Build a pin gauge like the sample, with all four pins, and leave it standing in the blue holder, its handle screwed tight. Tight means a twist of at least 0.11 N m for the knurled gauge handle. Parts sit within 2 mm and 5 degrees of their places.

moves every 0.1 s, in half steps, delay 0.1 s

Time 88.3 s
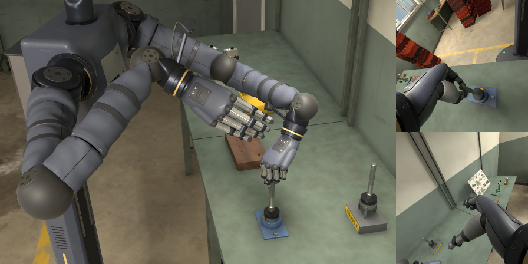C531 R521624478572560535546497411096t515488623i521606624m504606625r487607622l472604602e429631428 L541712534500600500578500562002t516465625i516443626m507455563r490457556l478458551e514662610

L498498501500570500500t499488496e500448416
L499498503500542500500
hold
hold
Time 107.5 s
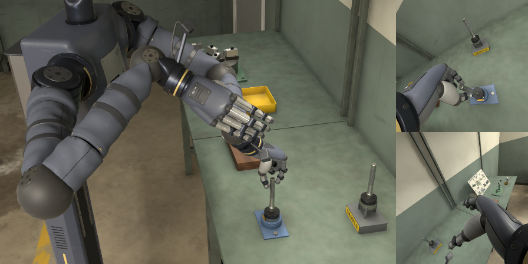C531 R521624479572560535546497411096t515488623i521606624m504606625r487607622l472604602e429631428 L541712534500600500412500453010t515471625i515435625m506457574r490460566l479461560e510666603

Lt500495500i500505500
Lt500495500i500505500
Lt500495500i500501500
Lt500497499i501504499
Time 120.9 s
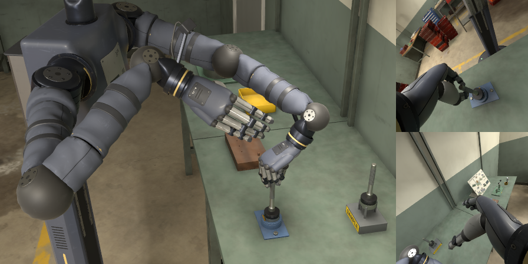C531 R521624478572560535546497411096t515488623i521606624m504606625r487607622l472604602e429631428 L541713534500600500597500525008t516470624i516439626m507455563r490458556l478458551e516648592

Lm500501507r500502506l500501504
Lm500503506
Lm499501506r500500503l501503504
Lm499500505r500500502l501502503
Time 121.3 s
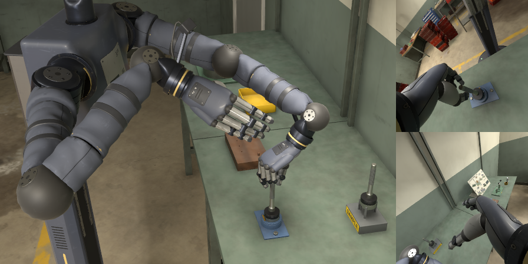C531 R521624478572560535546497411096t515488623i521606624m504606625r487607622l472604602e429631428 L541713534500600500597500525010t516471624i515435625m507457570r490460562l478460555e516648592

Lr500500502l501501503
L501500502500488500500r500500502
L501500502500460500500r500500502e515502559
L499500503500430500500r500500502l500500501
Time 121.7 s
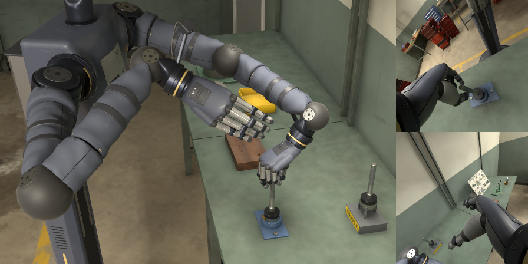C531 R521624478572560535546497411096t515488623i521606624m504606625r487607622l472604602e429631428 L541713534500600500595500532010t516471624i515434625m506457574r490460564l479461559e516648594

L500500504500408500500
L499500503500396500500e508506624
L498498501499394498500
L497498499497400499500e503476592
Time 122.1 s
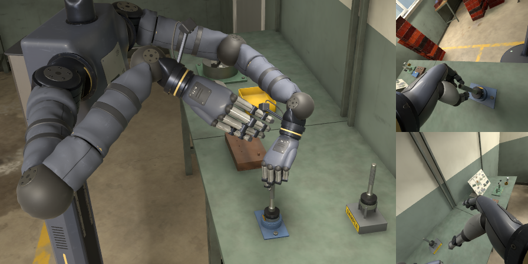C531 R522624479572560535546497411096t515488623i521606624m504606625r487607622l472604602e429631428 L542713535500600502554498584010t516471624i515434625m506457574r490460566l478461560e519649616

L497498499497416499500
L499498498497432499500
L499500498498440501500e507456519
L500500500498440501500
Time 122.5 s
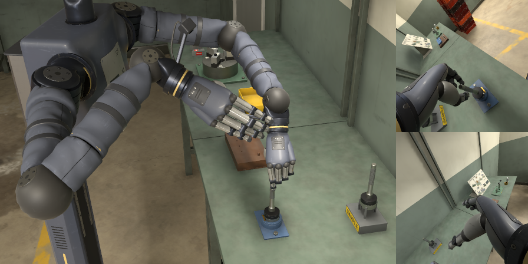C531 R521624478572560535546497411096t515488623i521606624m504606625r487607622l472604602e429631428 L541713534500600501498499600010t516471624i515434625m506457574r490460566l478461560e520644631

L500500500500440500500
L497500499500442500500
L497498499500440500500
L500500500500426500500
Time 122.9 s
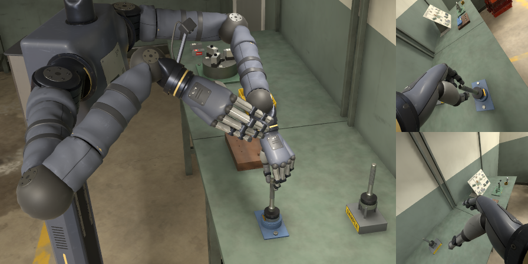C531 R521624478572560535546497411096t515488623i521606624m504606625r487607622l472604602e429631428 L541713534500600501456499590010t516471624i515434625m506457574r490460566l478461560e521638632

L502500499499412498500
L502500499499402498500e495542454
L502498499502396499500
L501500497502392499500e494532414
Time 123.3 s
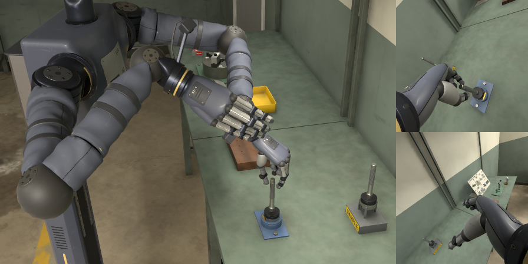C531 R521624479572560535546497411096t515488623i521606624m504606625r487607622l472604602e429631428 L541713535499600500415500553010t516471624i515434625m506457574r490460566l478461560e520647627

L499500498502390499500
L497500499502400499500
L498502501503412501500e481524420
L498502501503440501500
